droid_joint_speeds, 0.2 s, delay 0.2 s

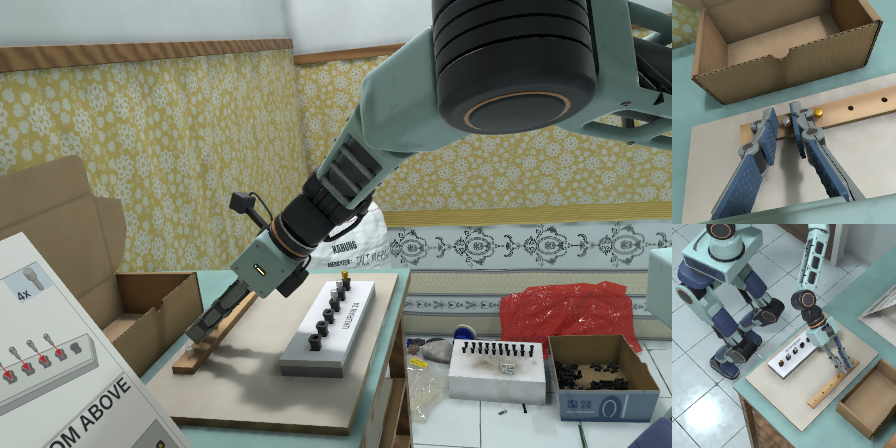R joints 149 -71 112 113 136 51 87, 659 -200 51, 73 -19 -66, -26 -97 -1, 19. Torso joints 283. Base. Camera 456 513 396, 1 -96 -29, -99 2 -11

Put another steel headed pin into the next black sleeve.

[0.00, 0.01, 0.00, 0.01, 0.00, 0.00, 0.00, 1.00, 0.000, 0.000, 0.000, 0.00]
